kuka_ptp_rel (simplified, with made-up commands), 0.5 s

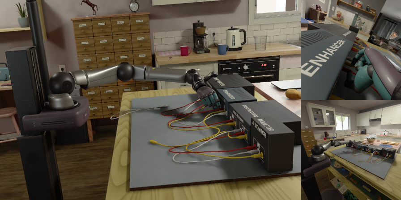R joints -36 91 -82 49 21 60 103, 768 -51 51, 34 -40 -85, 0 -91 42, 10, tips 17 29 106, 18 65 108, 7 44 74, -10 39 64, -21 39 58. Torso joints 706. Base. Camera 419 -1499 547, 3 96 -28, 100 -5 -8

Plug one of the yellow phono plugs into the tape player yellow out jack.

PTP_REL {A1 -7.37, A2 -12.44, A3 7.75, A4 27.50, A5 4.90, A6 -25.58, A7 -23.04}
GRIP(11.3)
SET_ring({ring_x 0.1, ring_y 0.2, ring_z 1.2})
SET_little({little_x -0.5, little_y 0.6, little_z 1.4})
SET_torso({t1 2.4})
